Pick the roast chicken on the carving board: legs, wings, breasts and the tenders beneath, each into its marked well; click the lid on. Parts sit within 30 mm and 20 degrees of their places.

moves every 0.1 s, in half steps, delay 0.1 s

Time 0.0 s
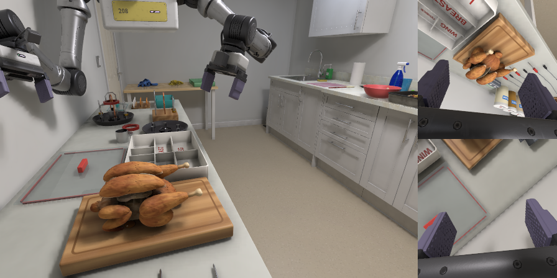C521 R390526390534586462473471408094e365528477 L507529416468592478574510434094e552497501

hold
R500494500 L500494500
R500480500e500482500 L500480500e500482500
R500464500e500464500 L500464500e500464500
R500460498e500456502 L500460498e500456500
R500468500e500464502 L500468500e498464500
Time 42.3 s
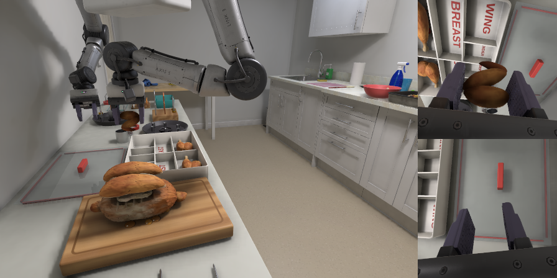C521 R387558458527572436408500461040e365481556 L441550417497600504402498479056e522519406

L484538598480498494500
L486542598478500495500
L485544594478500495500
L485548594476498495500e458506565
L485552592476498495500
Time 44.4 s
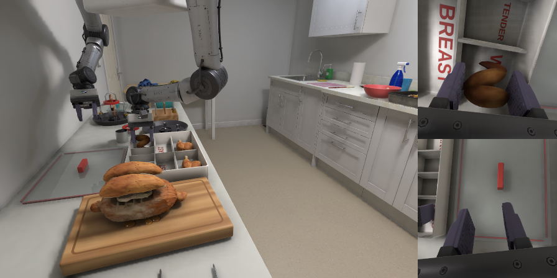C521 R387558458527572436408500461040e365481556 L434587466507595470403500478056e500522442

L498520511
L500516508
L499510506500502500510
L499504502500502500506
hold
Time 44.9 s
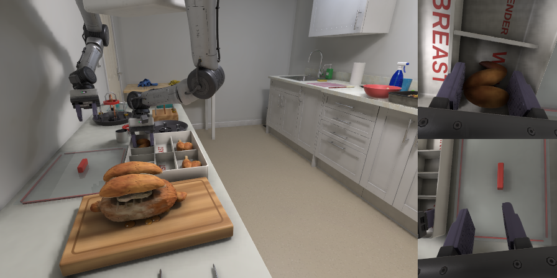C521 R387558458527572436408500461040e365481556 L433591468507595470402500478056e498522443

hold
hold
hold
hold
hold
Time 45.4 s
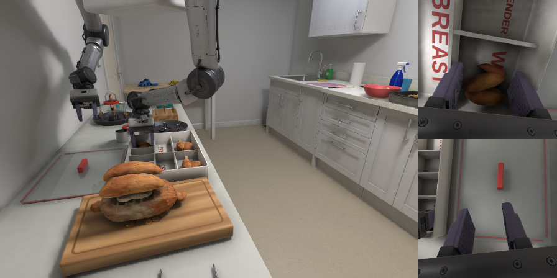C521 R387558458527572436408500461040e365481556 L433591468507595470402500479062e498522443

hold
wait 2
L500494500
L500484502
L499470504
L500456502
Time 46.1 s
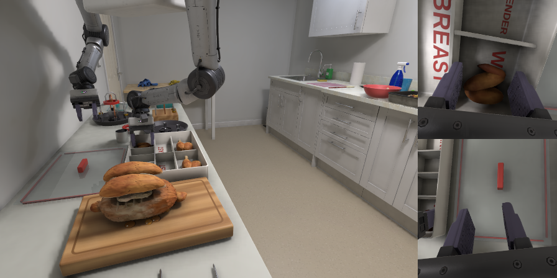C521 R387558458527572436408500461040e365481556 L433590468507595470402500479062e498522443

L501442487498498500500e516500490
L502436467496496501513e520502479
L504442437496496501500e523504468
L507450416496494499500e526506455
L509462399494494499500e524506445
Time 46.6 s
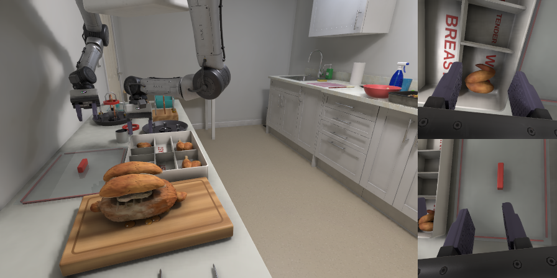C521 R387558458527572436408500461040e365481556 L434575461507595469403499477067e503522440

L509472391494496499500e523506439
L511480389496496499500e522504437
L509484389496496499500e520500436
L509486391496496499500e518496436
L509488391496496499500e518496436
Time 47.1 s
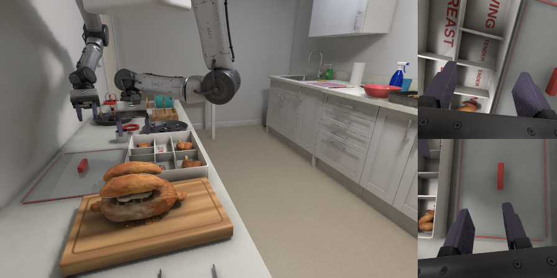C521 R387558458527572436408500461040e365481556 L436567433509593465404499472075e510523424

L509492389496496501500e518494436
L509494389496496501500e518492438
L511496389496496499500e517488441
L509500391496496499500e513486441
L509508397496496499500e512486446
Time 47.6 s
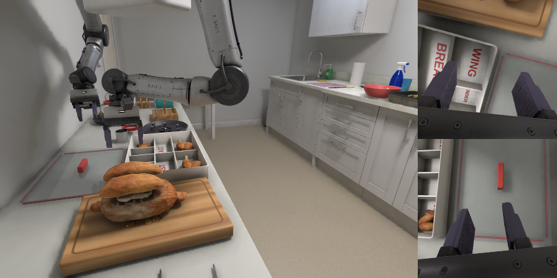C521 R387558458527572436408500461040e365481556 L439565403511592462405498469075e515521407

L511514407496496499500e510488455
L509514432496496501500e507492470
L504512456496496501500e504494481
L502508481
hold
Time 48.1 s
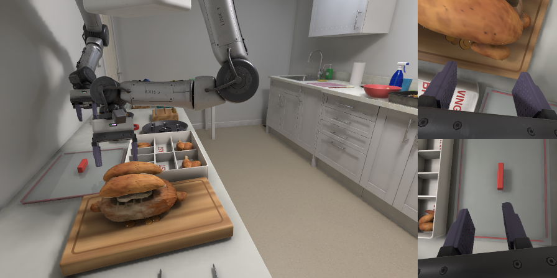C521 R387558458527572436408500461040e365481556 L442568382512591460406497465075e517519397

hold
hold
L501510496
L504524491
L505536485
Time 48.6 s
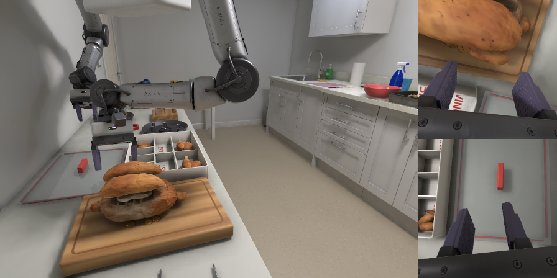C521 R387558458527572436408500461040e365481556 L442570380512591459406497465075e517518396

L506542482
L504540483
L505532485
L502522489
L501514494
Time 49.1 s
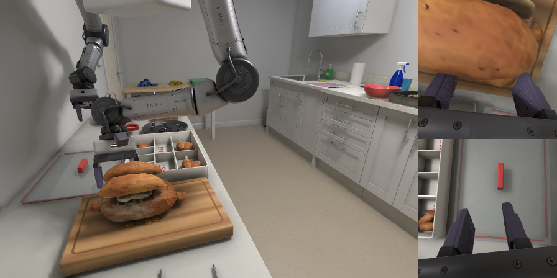C521 R387558458527572436408500461040e365481556 L443580376512591459406497465075e517518396

hold
hold
L502500500500500500478
hold
hold
hold
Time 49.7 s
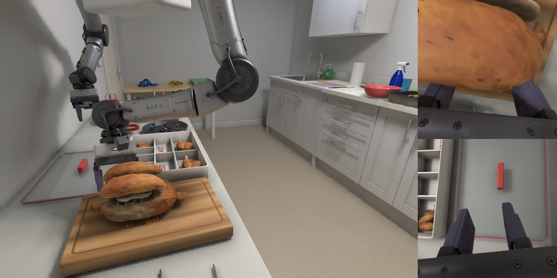C521 R387558458527572436408500461040e365481556 L443581376512591459406497465075e517518396

hold
hold
hold
hold
hold
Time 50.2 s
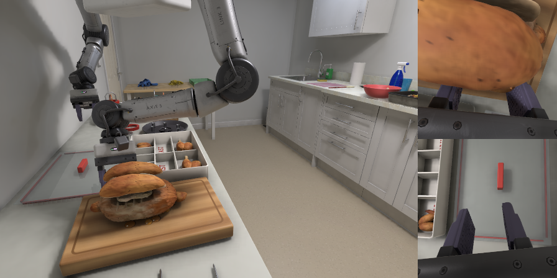C521 R387558458527572436408500461040e365481556 L443581376512591459406497465057e517518396

hold
L497498507
L496496511
L498494519504502501500
L499496529511504502500e508498500
L508496533519506504500e519492495
L518496523526508506500e530486489
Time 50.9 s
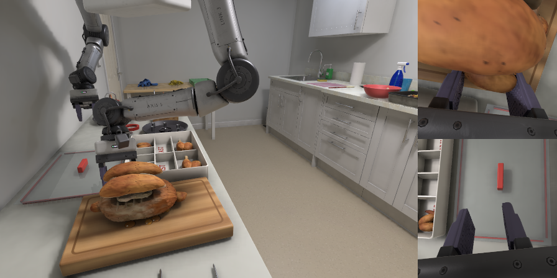C521 R387558458527572436408500461040e365481556 L443580379511592462406498466057e517518397

L525498519530510507500
L526500523535512508500
L524500523534512506500
L521500526530510505500
L510504535522506505500
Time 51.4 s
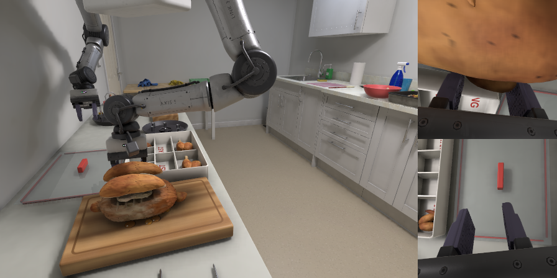C521 R387558458527572436408500461040e365481556 L449579386503599489403500475057e527514394

L502506543513504503500
L494506551
L489506558
L487504565e488514529
L485502567
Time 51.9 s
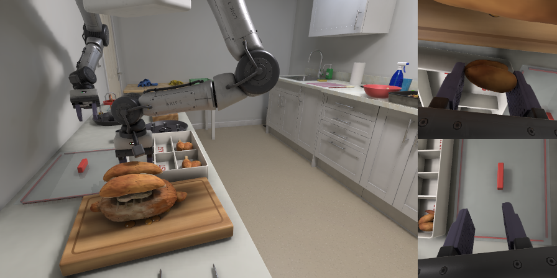C521 R387558458527572436408500461040e365481556 L449581397500600500402500478057e528514398

L485502565
L488502560
L492502545
L494500528
L497500513
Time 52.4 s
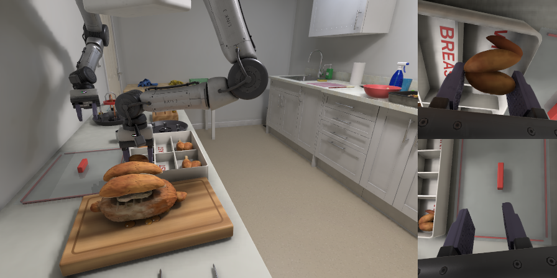C521 R387558458527572436408500461040e365481556 L445581414500600500402500478057e525518407

hold
hold
hold
L500510498
L500522498
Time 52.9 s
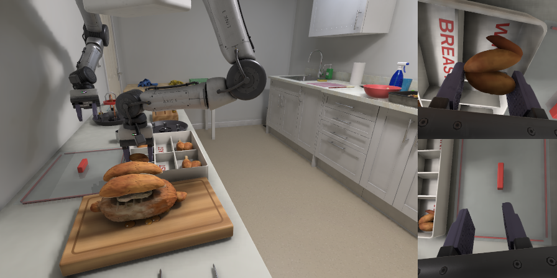C521 R387558458527572436408500461040e365481556 L445582415500600500402500478057e524518408

L500530500
L500534502
L501532504
L499528504500498500500
L499520504e493502497
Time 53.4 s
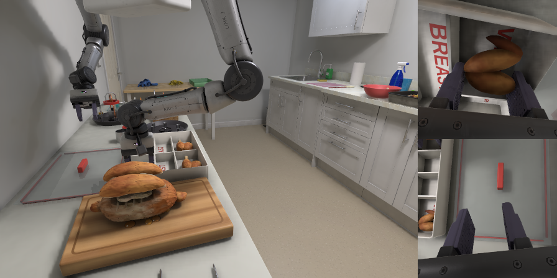C521 R387558458527572436408500461040e365481556 L445590416500600500402500478057e523519409

L499514502500500500510
L500506498500500500505
hold
hold
hold
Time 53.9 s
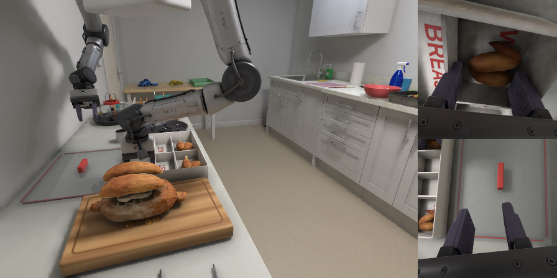C521 R387558458527572436408500461040e365481556 L445592416500600500403500478062e521519409

hold
hold
hold
hold
hold
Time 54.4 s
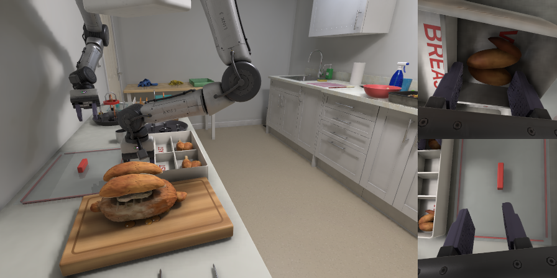C521 R387558458527572436408500461040e365481556 L445592416500600500403500478062e521519409

hold
hold
hold
L500494500
L500486500
L500472500
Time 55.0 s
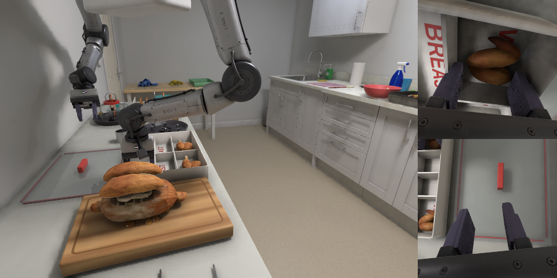C521 R387558458527572436408500461040e365481556 L445591416500600500403500478062e521519409

L500458500500502502500
L501448498503508503500
L503442493503514505500
L503444487504520509500
L508450480507528511496
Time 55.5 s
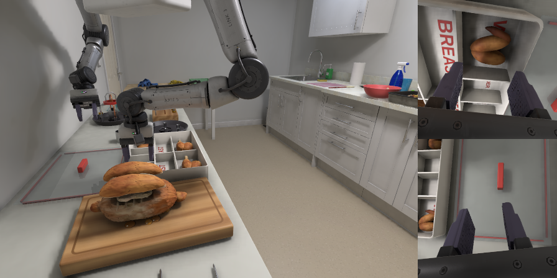C521 R387558458527572436408500461040e365481556 L445578415497600502401497485062e525517406

L511456469509532512500e528472438
L515458457509534512500e531464429
L519460450507534513500e533458431
L520460446508534515500
L523462439510532514496
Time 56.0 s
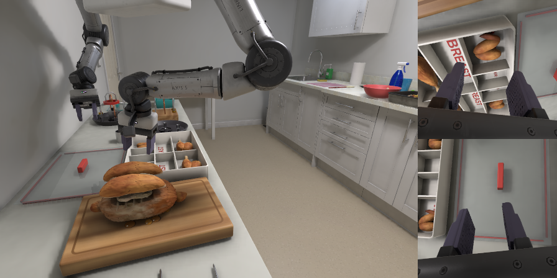C521 R387558458527572436408500461040e365481556 L449567405487599511402486514058e534509391

L526462434509532512500
L529464430509534512496
L530468427508534515500
L530472425508534515497
L530474425510534514500
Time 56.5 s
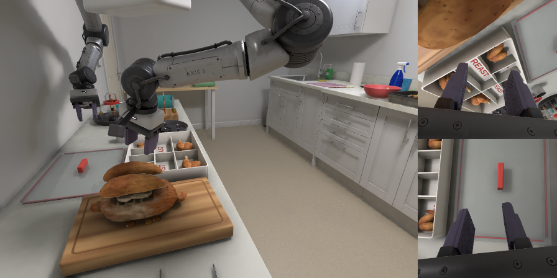C521 R387558458527572436408500461040e365481556 L456558388480595523412473539050e543493374

L530476425510534514500
L530480427507532513500
L529486431507534513500
L526490436510534514500
L525496443510534514500
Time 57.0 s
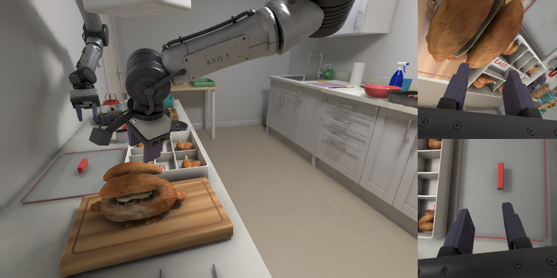C521 R387558458527572436408500461040e365481556 L464552369478591536432459561047e548478364

L524500447507534513500
L520506454507534513500
L516512461508534515500
L512520474507532513500
L510524483507530511500
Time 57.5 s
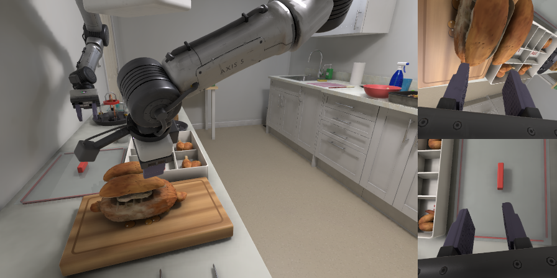C521 R387558458527572436408500461040e365481556 L470553354480584551463445575047e546477360

L506522490506522509500
L503518495503512505500
L502510500500506502500
hold
hold
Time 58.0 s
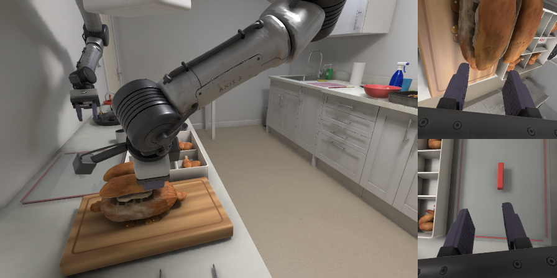C521 R387558458527572436408500461040e365481556 L471557353483581557477441577047e542480360

hold
L497508505
L496518511
L494530520
L493536524
L493534524
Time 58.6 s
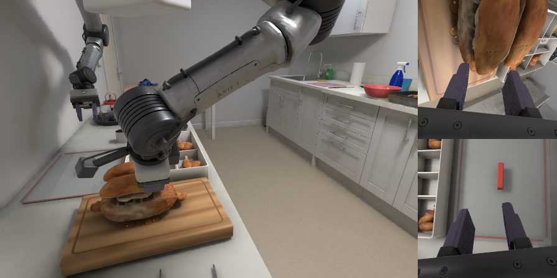C521 R387558458527572436408500461040e365481556 L471561355483581556477441578047e541482360

L494526520
L497518513
L498512509
hold
hold
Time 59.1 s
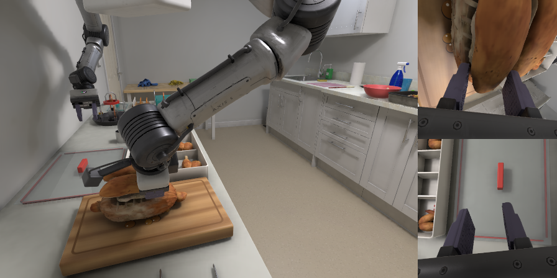C521 R387558458527572436408500461040e365481556 L469567360483581557477441578047e540486362

L500500500500500500486
hold
hold
hold
hold
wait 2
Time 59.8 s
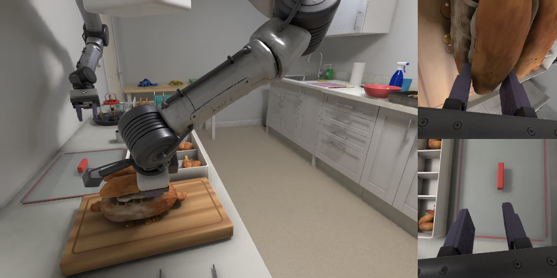C521 R387558458527572436408500461040e365481556 L469567360483581557477441577038e540486362

hold
L501496498500500500494
L503488493
L504472489498498500500
L504460489498496499500
L502450500499490494500
L499446515498482492500
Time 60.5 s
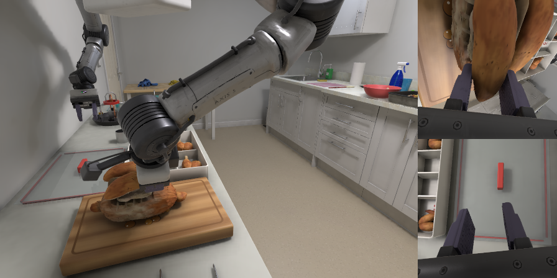C521 R387558458527572436408500461040e365481556 L470562358483581556476442578037e542483362

L496454534495474489504
L493466549495468487500
L489476566496466484500
L487482583496466484500
L484492596497466486504
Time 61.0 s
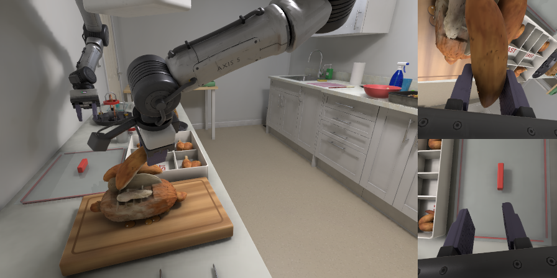C521 R387558458527572436408500461040e365481556 L469552368480586547450450571034e549477363

L487498593495468487504
L491500560498480492504
L495500522501494498504
hold
L501500498500500500500
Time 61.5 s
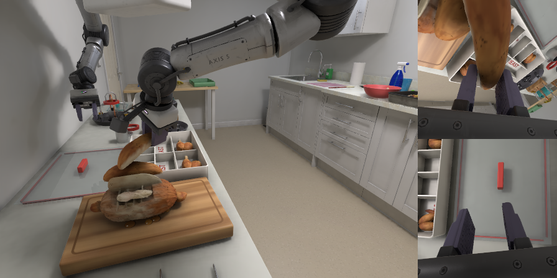C521 R387558458527572436408500461040e365481556 L466551386479589540432457559027e551479368

L501500498500500500504
hold
L500500498
hold
L500498500
L500496500
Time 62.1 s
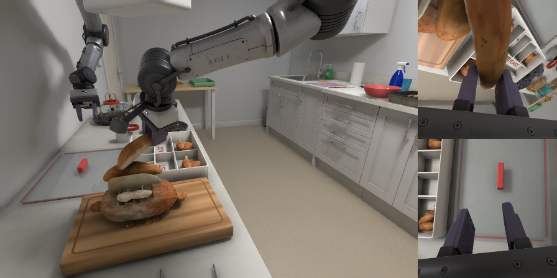C521 R387558458527572436408500461040e365481556 L466551385479589541432457559026e551479368

L500492500
L500486500
L500484498
L500482498
L498484500
